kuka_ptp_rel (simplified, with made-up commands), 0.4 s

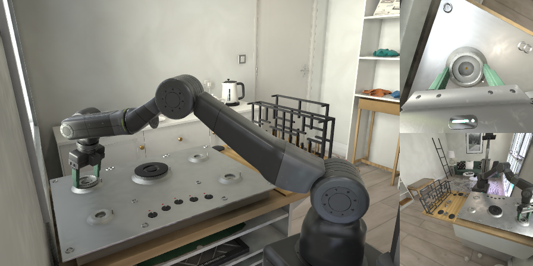R joints -47 67 31 -3 67 13, 647 529 75, 20 15 -97, 58 -81 0, 75. Torso joints 459. Base. Camera -372 528 519, 88 -38 -30, -40 -91 -4

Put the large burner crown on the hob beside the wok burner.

PTP_REL {A1 0.00, A2 0.28, A3 -0.21, A4 -0.12, A5 0.04, A6 0.10}
GRIP(86.0)
